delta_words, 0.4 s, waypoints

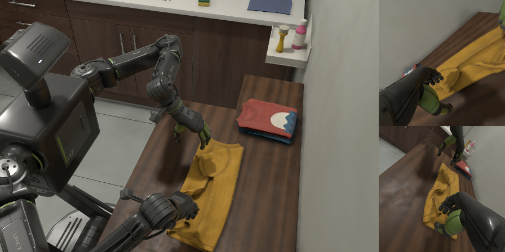R -33 859 507, -1 100 -2, 46 2 89, 30, tips 15 24 124, 21 70 125, 4 69 125, -13 69 122, -28 71 109. L 10 834 780, -1 100 1, -97 -1 26, 66, tips 15 -6 124, 21 -88 125, 4 -87 125, -12 -88 122, -28 -90 109. Base. Camera 933, 0 70 72, 100 -1 0

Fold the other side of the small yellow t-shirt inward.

R right 9 down 5 away 11 tipnear 1 cw 15 tipleft 1 close 17t502516496i500492498m500495498r500500500l500500500 L right 0t500501501i500500500m500500500r500500500l500499500 B500500500
